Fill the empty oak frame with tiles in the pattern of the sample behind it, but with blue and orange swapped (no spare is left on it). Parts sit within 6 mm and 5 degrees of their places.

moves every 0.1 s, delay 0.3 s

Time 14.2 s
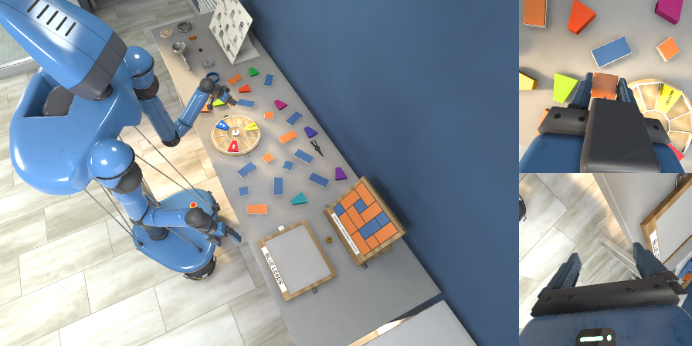C560 R456834359548587487588452501094e359819386 L452824551543583535563500422046e377821491

L516500445499517499500
L516500446499517499500
L515501446499516500500
L515500445500516500500
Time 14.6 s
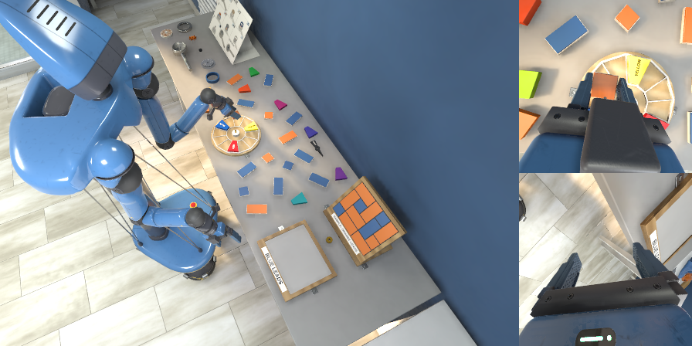C560 R456834359548587487588452501094e359819386 L459824527550583524543500410046e370821487

L516500445500516500500
L516500445499517500500
L515500445499517500500
L515501445499516500500
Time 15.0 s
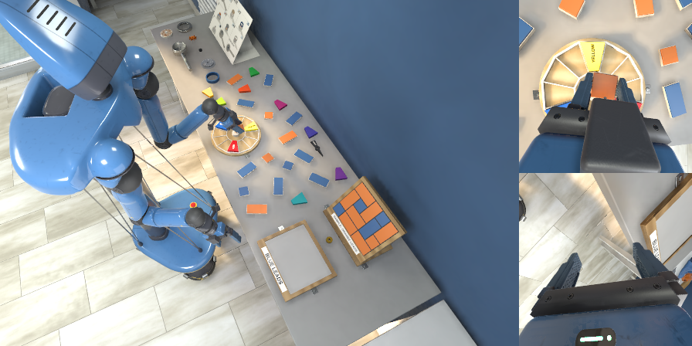C560 R456834359548587487588452501094e359819386 L466824501555583510517500401046e369821488

L515500445499516500500
L515500446499516500500
L514500446500516500500
L514500445500517500500
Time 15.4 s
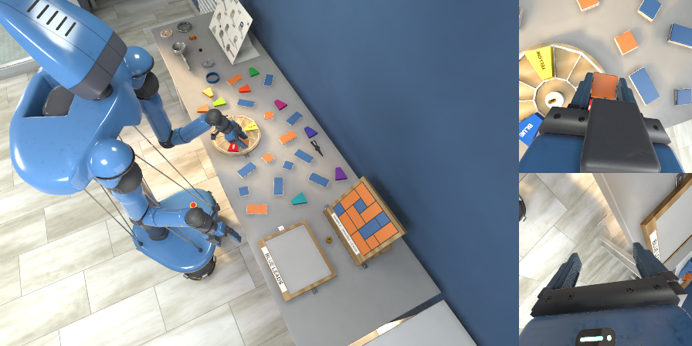C560 R456834359548587487588452501094e359819386 L473824477555583496493500400046e376821488

L514500445499517500500
L514500445499516500500
L514500445499516500500
L514500445499516500500
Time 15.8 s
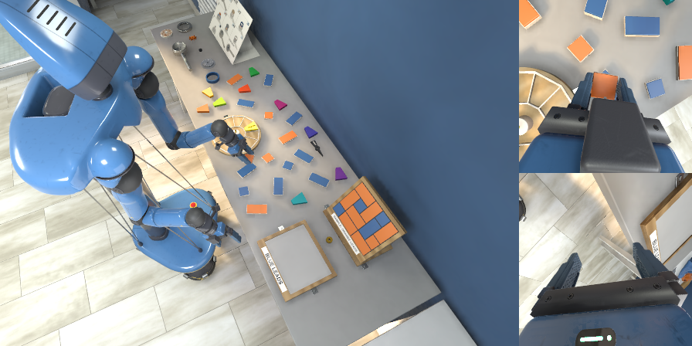C560 R456834359548587487588452501094e359819386 L479824453553583483469500405046e385820485

L514499445500516499500
L513499445500516499500
L513500445499516500500
L513500446499516500500
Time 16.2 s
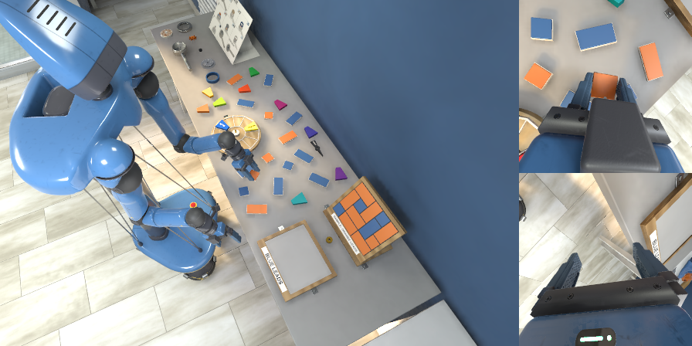C560 R456834359548587487588452501094e359819386 L484824433548583472450500413046e394818479

L514499446499517500500
L513499446500517500500
L513499446500516500500
L513500446499515500500
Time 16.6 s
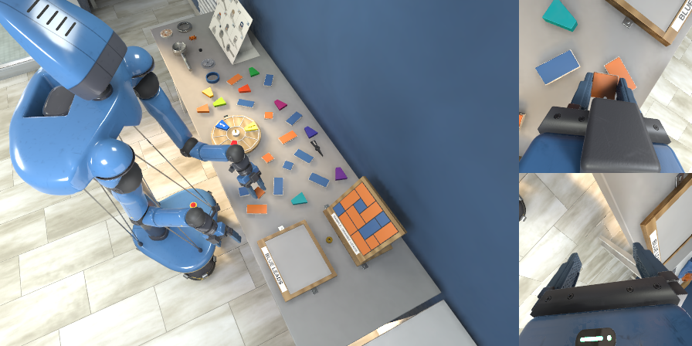C560 R456834359548587487588452501094e359819386 L490824406539583460429499430046e407812467

L512500447499514500500
L512500448500512500500
L513501450500509499500
L512503452499507499500
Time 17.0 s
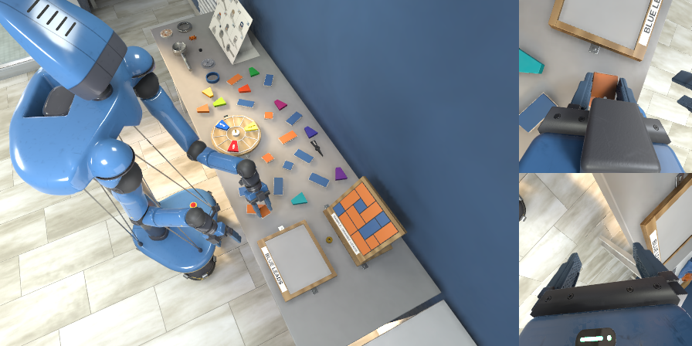C560 R456834359548587487588452501094e359819386 L495824386529583453416499446046e416805459

L511508457499504500500
L510513463500502500500
L507515476
L503514488
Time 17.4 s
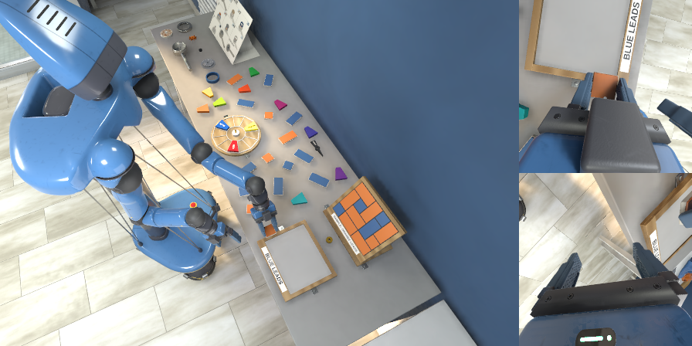C560 R456834359548587487588452501094e359819386 L500825364523583450410499457046e425792446

L501509496
L501503499
hold
hold
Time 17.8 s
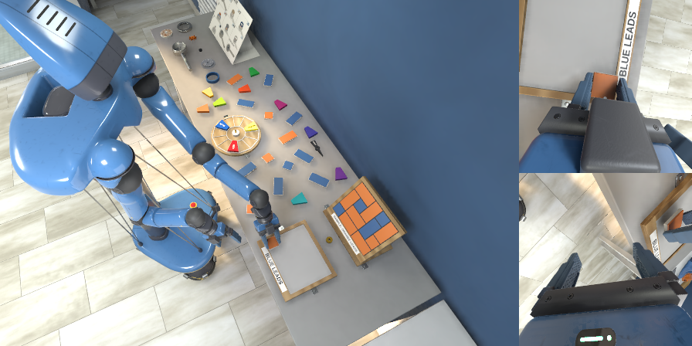C560 R456834359548587487588452501094e359819386 L503832355523583450409499458046e430782438

L500500500
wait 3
L500501501
L500504502499500500500
L500507501
L500508500
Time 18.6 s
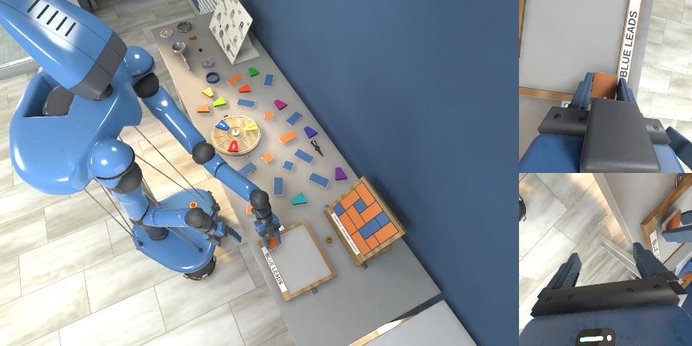C560 R456834359548587487588452501094e359819386 L503832355523583449409499458046e430781438

L500507500
L500505500
L500502500
L500501501500500499513
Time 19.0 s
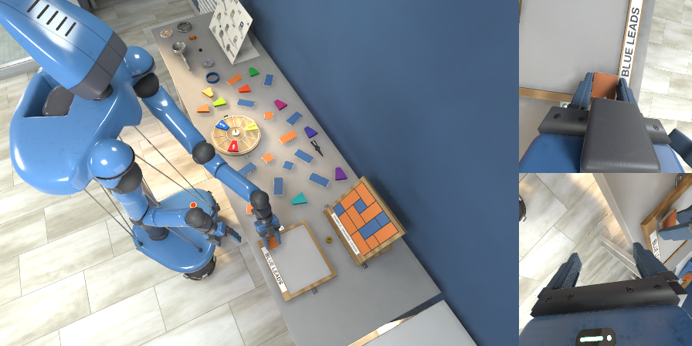C560 R456834359548587487588452501094e359819386 L503835355523583449409499458046e430782439

hold
hold
hold
hold
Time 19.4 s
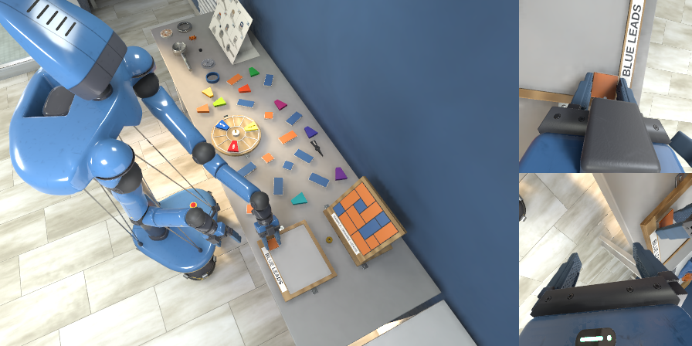C560 R456834359548587487588452501094e359819386 L503836355524582448409500458046e430782439

hold
hold
hold
R500491500500500500465 L498493499
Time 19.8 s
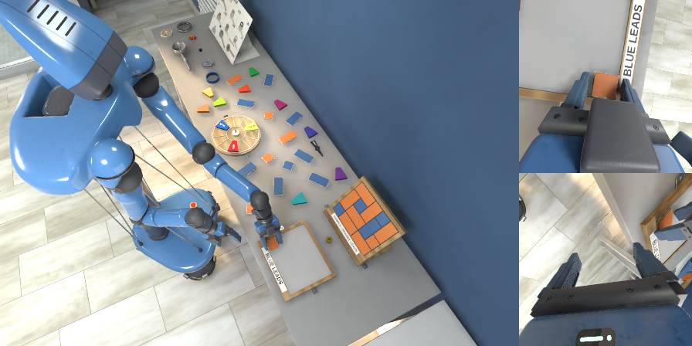C560 R456834359548587487588452501094e359819386 L503836356524582449409500458058e430782439

R501482501500499500500 L499484502
R508474505499495501500 L502472513500497501500
R516472510498490502500 L504467525500494502500
R519479512497486503500 L506471534500489503500
R519489512497484504500 L506480539500485504500
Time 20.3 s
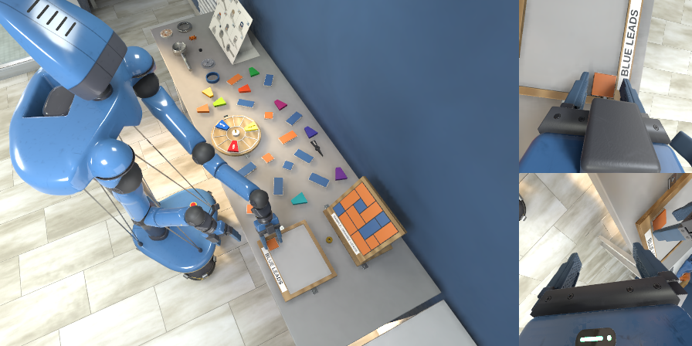C560 R458827360548587488588452504084e365820384 L503830358524583449410499456059e429784440

R518495511497483504500 L506486540500483504500
R517497511496482503500 L506489539500482504500
R517499511496482502500 L506491540499482504500
R517500512496482502500 L506491540499482504500
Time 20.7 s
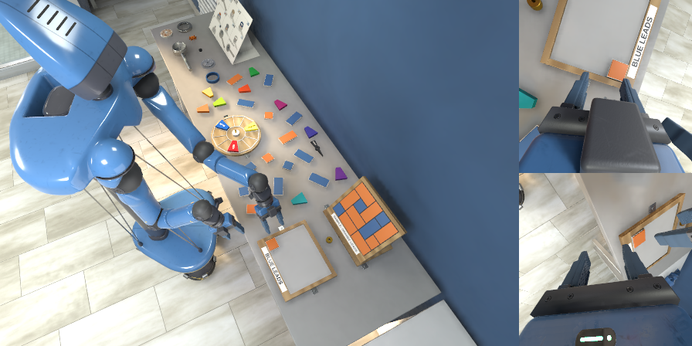C560 R466821365545589495586457527059e380821380 L506820374530584454421495439059e427792448

R517500512495482502500 L507492540499482504500
R517500511495482501500 L507492540498482504500
R517501512495482501500 L506492540498482504500
R516501513495482501500 L506491539498482504500
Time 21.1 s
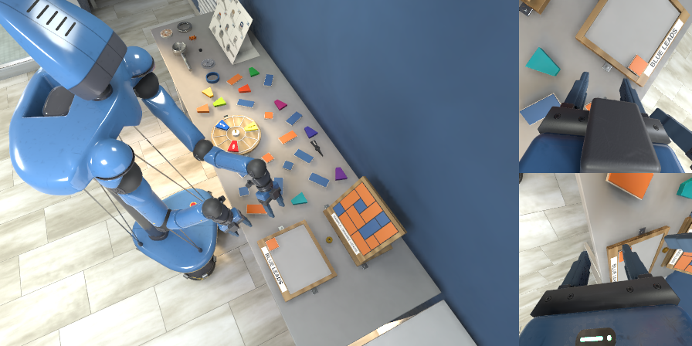C560 R474821370543590501577463553059e389820379 L508816391536585462441489420059e426797454

R516500513495482501500 L506491538498483503500
R516500513495482500500 L505492539498483503500
R516500514495483500500 L505492540497482503500
R515500515495483500500 L506491539497482503500
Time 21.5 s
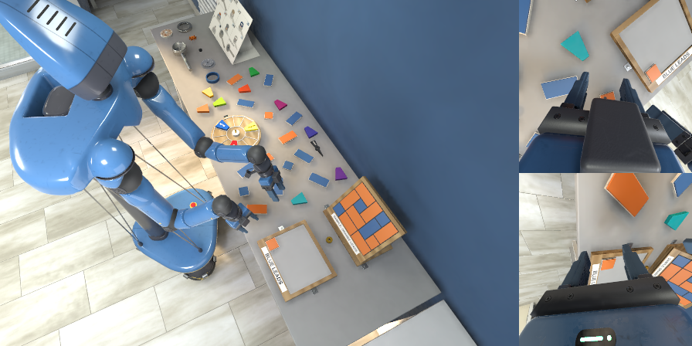C560 R480822375541591505562469572059e394819379 L511812407540586468462484409059e425799459

R515500515495482499500 L506491539497482503500
R514500516496482498500 L505491539497482502500
R513500516496482498500 L505492539497483502500
R512500517495482498500 L505492538497483502500
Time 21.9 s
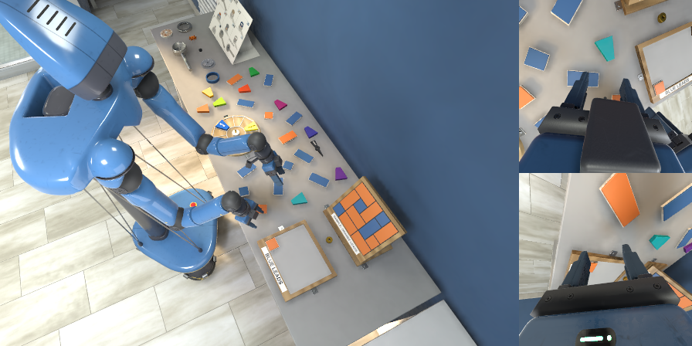C560 R487822381539592508540475588059e401818379 L513809424544587476489479403059e426801465

R512500518495482497500 L505491538497482502500
R511500519496483497500 L506491539496482501500
R510500519496483497500 L506491539496483501500
R509500520496482497500 L505491539496483501500
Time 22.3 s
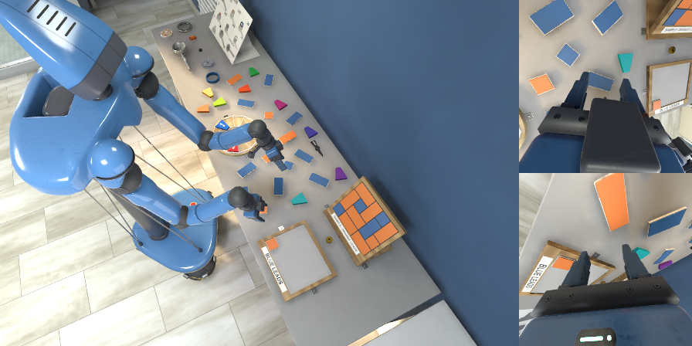C560 R493822388539591512513481597059e406816381 L515805441547587484516474405059e427802470

R507500521496482496500 L505490541497484500500
R505500522497482496500 L505491541498487500500
R504500523497482496500 L504493533498492500500
R503500522497483496500 L503495522499496500500
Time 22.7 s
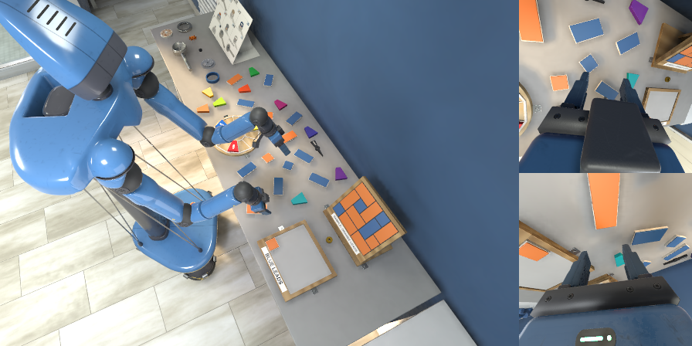C560 R498822398539590518482489598059e410815383 L518801461549587492543468416059e429801478

R501500522498483495500 L502497510
R499500523498482495500
R496501527498483495500
R493500531499485496500 L499499500
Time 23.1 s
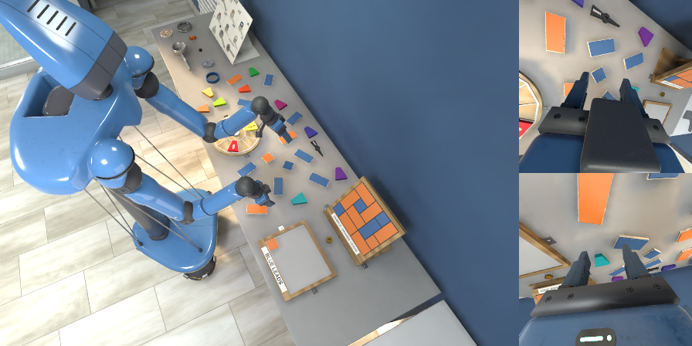C560 R499823407539589523459494591059e410815385 L520799472550587494550466420059e431801482

R487500539500490497500
R481501546500495499500
R475502547 L500500500
R471501545
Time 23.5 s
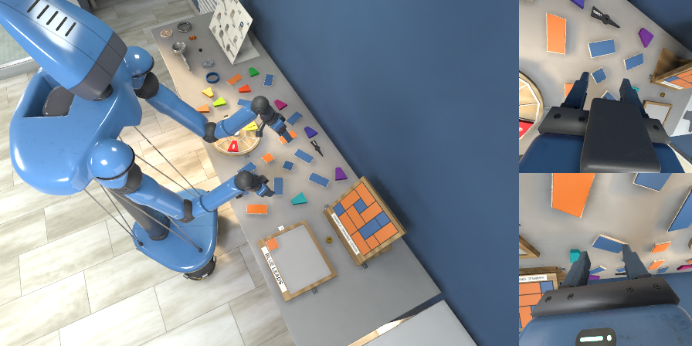C560 R496823422539587531437500578059e408815388 L520798472550587494550467420059e431800482

R470503542
R470506539
R473513534
R478520528
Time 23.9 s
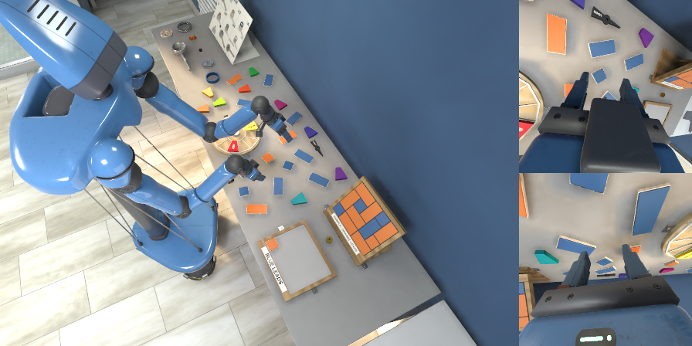C560 R484824443538587531436500577059e402816393 L520798472550587494550467420059e431800482

R487522516
R495519506
R499511502
R500503500
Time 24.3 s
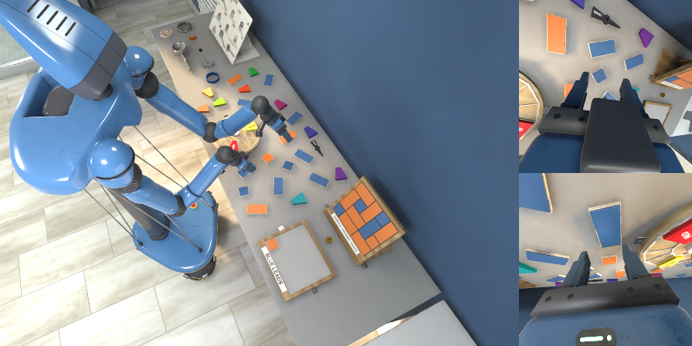C560 R475832454538587531436500577059e396818394 L520798472550587494550466420059e431800482

hold
hold
hold
R499503502500500499500
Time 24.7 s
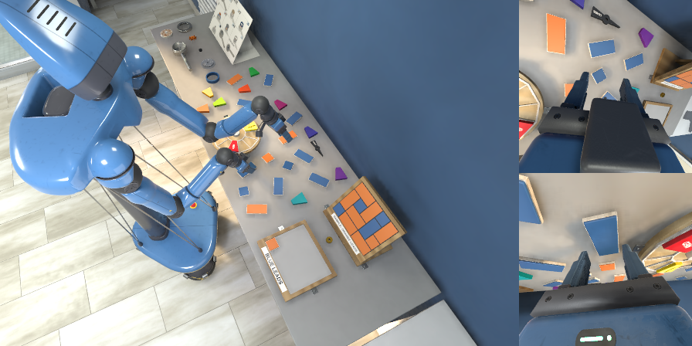C560 R475835455538587532436500577059e395818393 L520798472550587494549467420059e431800482

R498506503
R499509502
R499510500500499500500
R500508500
R500504500
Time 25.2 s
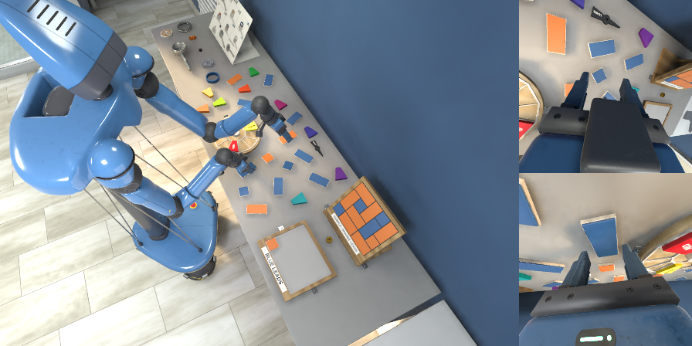C560 R474836456539587532436500577059e393819393 L520798472550587494550467420059e431800482

hold
R500500500
R500500500500500500477
hold
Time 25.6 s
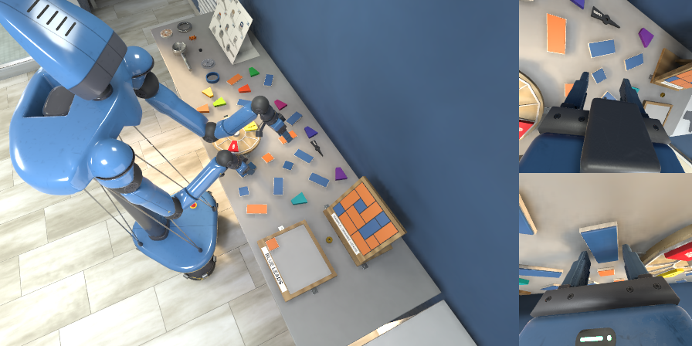C560 R474839456538587532435500576059e393819392 L520798472550587494550467420059e431800482

hold
hold
hold
hold
hold
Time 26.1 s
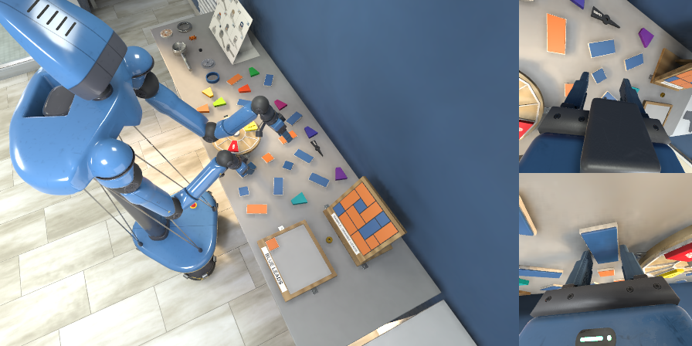C560 R474840456538587532435500576047e393819392 L520798472550587494550467420059e431800482

hold
R500491500 L499500508
R501481498500501500500 L498500519
R504470488500504500500 L496500534501497500500
R508465477500507500500 L494501547503494500500
R511473468500512500500 L493502553504492500500
